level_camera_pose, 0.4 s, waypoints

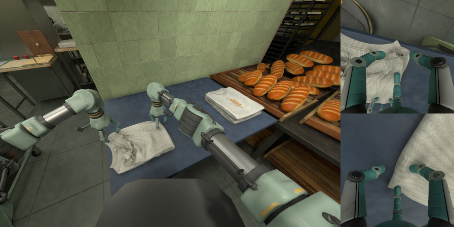R -72 539 504, -1 100 0, -90 0 -44, 62, tips 0 -39 147, 34 20 147, -34 21 147. L -333 505 382, 1 100 1, -94 0 34, 63, tips 0 39 147, 34 -19 147, -36 -21 147. Base. Head 0 42. Camera 561, 0 67 74, 100 0 0
R482635376499600500410500456062t500500500i500500500m500500500 L417626345501600501406500534063t500500500i500500500m500500500 B500500500 E500500

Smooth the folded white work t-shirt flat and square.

R482636376500600501410500456062i500500501m500499500 L420619344501600500408500539061m504503499
